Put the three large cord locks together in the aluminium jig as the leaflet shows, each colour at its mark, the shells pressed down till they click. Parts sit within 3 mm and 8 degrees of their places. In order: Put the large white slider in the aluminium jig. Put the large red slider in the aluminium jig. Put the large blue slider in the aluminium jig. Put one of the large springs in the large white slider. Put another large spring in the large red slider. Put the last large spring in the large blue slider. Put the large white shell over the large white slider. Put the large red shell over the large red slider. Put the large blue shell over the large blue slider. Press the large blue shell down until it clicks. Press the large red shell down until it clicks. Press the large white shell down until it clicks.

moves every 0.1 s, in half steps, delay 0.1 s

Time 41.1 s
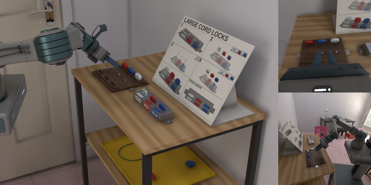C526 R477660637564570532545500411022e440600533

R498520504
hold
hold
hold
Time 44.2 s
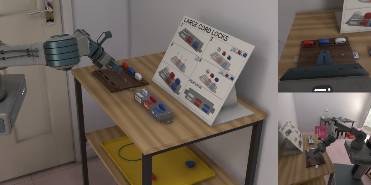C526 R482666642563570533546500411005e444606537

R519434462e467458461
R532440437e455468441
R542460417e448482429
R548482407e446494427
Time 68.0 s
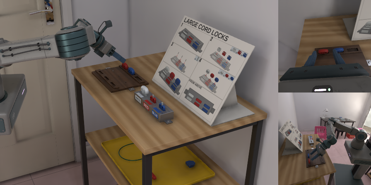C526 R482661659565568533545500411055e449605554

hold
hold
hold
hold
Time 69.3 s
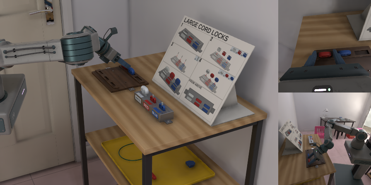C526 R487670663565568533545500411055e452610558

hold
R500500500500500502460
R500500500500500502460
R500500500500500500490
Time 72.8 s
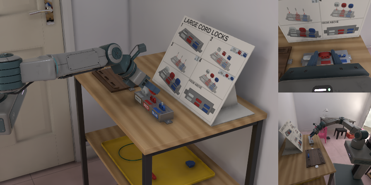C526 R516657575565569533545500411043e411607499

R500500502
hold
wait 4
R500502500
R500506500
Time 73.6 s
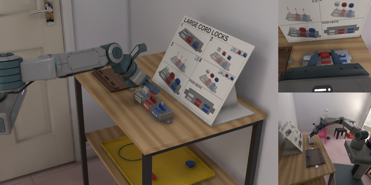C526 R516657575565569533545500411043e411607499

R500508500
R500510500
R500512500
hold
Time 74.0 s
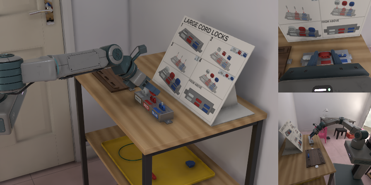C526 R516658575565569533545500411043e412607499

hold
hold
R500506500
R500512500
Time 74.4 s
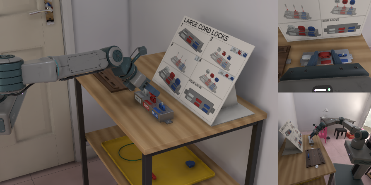C526 R516659575565569533545500411043e412608499

R500516500
R500514500
R500514500
R500512500
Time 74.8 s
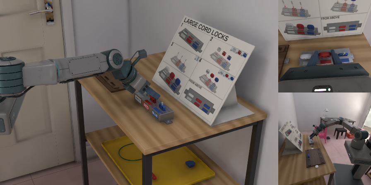C526 R516662575565569533545500411043e412609499

R500508500
R500506500
hold
R500502500500500500512
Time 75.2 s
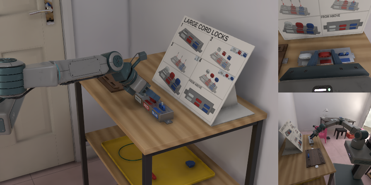C526 R516664575565569533545500411043e412610499

hold
hold
hold
R494482500e492496496
R486466502
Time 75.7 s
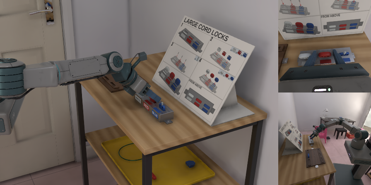C526 R516664575565569533545500411055e412611499

R474456519
R467456545
R464470575e520478518
R464486597500500498500e537490529
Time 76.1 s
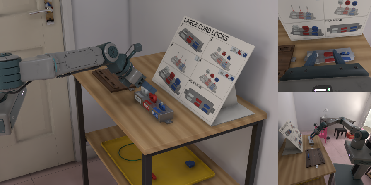C526 R511656579565569533545500411055e411605499

R463498607e549498537
R463502609e555500543
R463504609e561506552
R465504609e561502556
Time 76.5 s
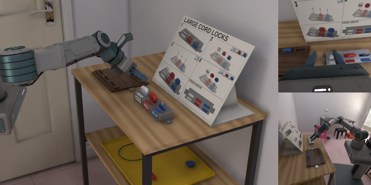C526 R503655601565569533545500411055e420604507

R465502607e562502566
R465504607e562502574
R465508607502500498500e560506580
R465512603e556508583
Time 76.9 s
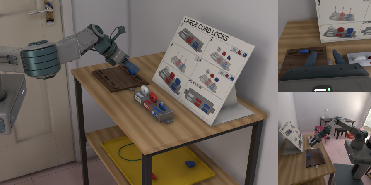C526 R496656624565569533545500411055e434605521

R470518587e546510573
R476526569e537516561
R485530544e525522541
R493528524
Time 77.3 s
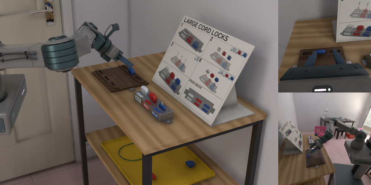C526 R490660642565568533545500411055e444607536

R498518506
hold
hold
hold
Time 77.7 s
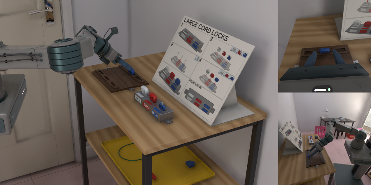C526 R489664645565568533545500411055e445610539

R506506504
R514514508500498500500
R520522512
R524524513
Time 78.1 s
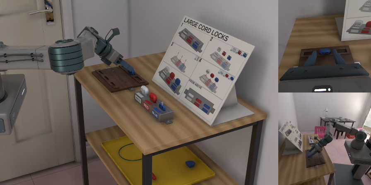C526 R491666646565568534546500411055e446611540

R520522510
R514516508
hold
R502502500
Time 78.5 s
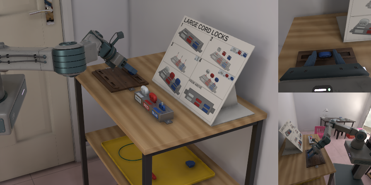C526 R494670648565568534546500411055e447614543

hold
R500500500500500500460
R500500500500500500460
R500500500500500500460
R500498498500500500490
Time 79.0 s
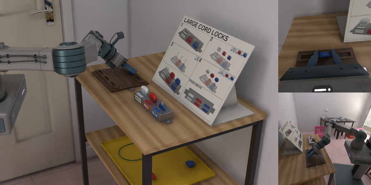C526 R495670649565568534546500411043e448614543

R500498500500500500490
R500500500500500500490
hold
hold
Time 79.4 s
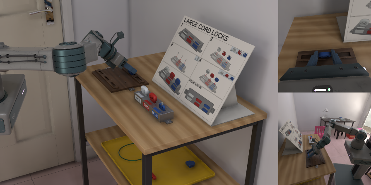C526 R495670648565568534546500411043e448614543

hold
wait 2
R500482500
R500464498e496480498
R502444492e490466490
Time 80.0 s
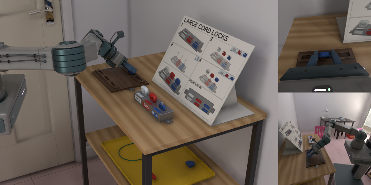C526 R495667648565568534546500411043e447613543

R506430482e484458482
R513428456e473456461
R524438427e460462437
R530462405e452480421
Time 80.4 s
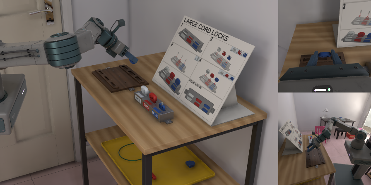C526 R497654642565568534546500411043e444605538

R535482395e448494419
R535496391e446502421
R535500391e446506427
R535500391e448508437
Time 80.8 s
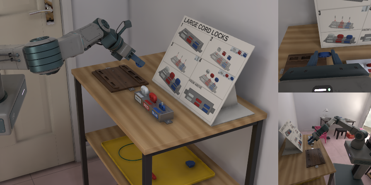C526 R504650620565568534546500411043e433603521

R537500391e447506443
R537500391498502502500e449506449
R535500391e451504455
R535502393500500500500e455512459
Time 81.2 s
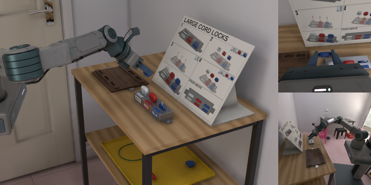C526 R511650597565569533545500411043e422604508

R537500391e455512461
R537502391e461516467
R533506397e469520473
R528514411e478528479
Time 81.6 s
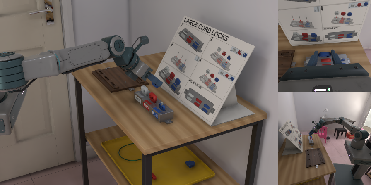C526 R519650574565568533545500411043e413606500

R524522429
R515528454
R507528476
R502518492
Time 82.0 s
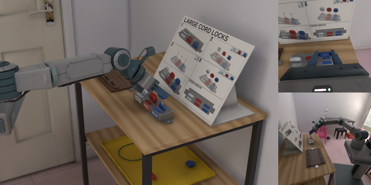C526 R523655560565568533545500411043e409612497

hold
hold
hold
R500500500
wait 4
R502500500
R502502500
R502504500
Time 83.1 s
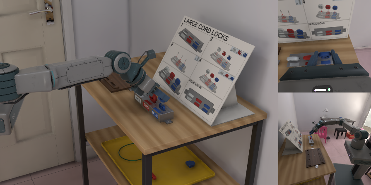C526 R523656560566568533545500411043e409613496

R500508500
R500510500
R500510502
R500508500
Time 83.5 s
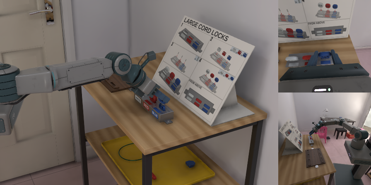C526 R524658560566568533545500411043e409614496

R500504500
hold
hold
R500506500
R500512500
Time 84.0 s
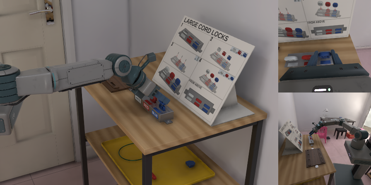C526 R524659560566568533545500411043e409614497

R500516500
R500514502
R500512502
R498514502
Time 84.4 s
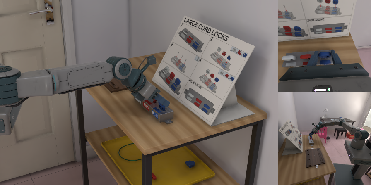C526 R524661560566568533545500411043e410616496

R500516500
R500516500
hold
R498500500500500500512
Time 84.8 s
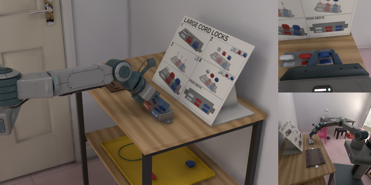C526 R524664560566568533545500411043e410617496

Re502510500
hold
hold
hold
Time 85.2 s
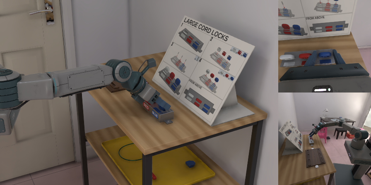C526 R524664560565568533545500411055e410618496

hold
R500488500
R498476500
R498468500
R498470500
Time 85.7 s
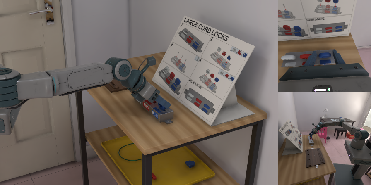C526 R523661560566568533545500411055e409616496

R500482500
hold
hold
R500500500500500500460
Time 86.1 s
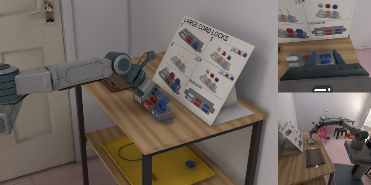C526 R523657560566568533545500411055e409614496

R500500500500500500460
R500500500500500500469
hold
R500502500
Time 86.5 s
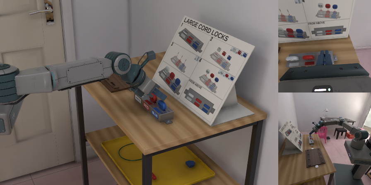C526 R523657560566568533545500411004e409614496

R500510500
R500520500
R498526500
R498528500500500502500
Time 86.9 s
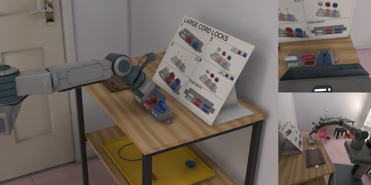C526 R524659560566568533545500411004e409615496

R500536498
R502540498
R500542498
hold
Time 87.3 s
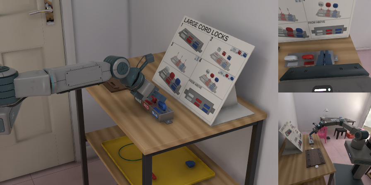C526 R523659560567566534545500411004e409616496

hold
R504520498e508506504
R502500502
R493482522
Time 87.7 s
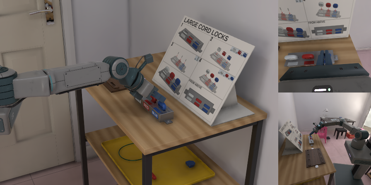C526 R523659560567566534545500411004e408616496

R479466543
R471472557
R470494561e512484510
R477514549
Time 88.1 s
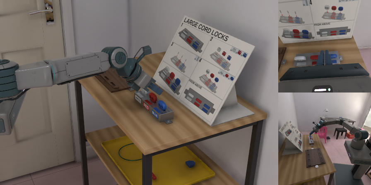C526 R519655567565568533545500411004e409610497

R483522530
R492524512
R498522504
R500518502
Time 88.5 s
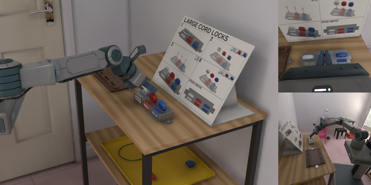C526 R516658574565568533545500411004e411611498

R500522500
R500528498
R500532498
R502532498
